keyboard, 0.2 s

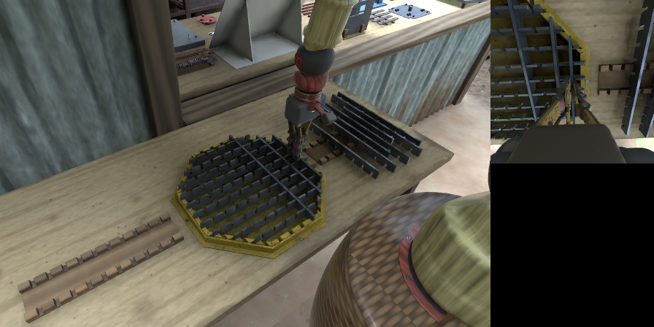R 162 597 677, 0 100 2, 82 -1 58, 5. Base. Camera 662, 2 69 72, 100 -3 0

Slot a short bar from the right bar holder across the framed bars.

> d2 f2 x5
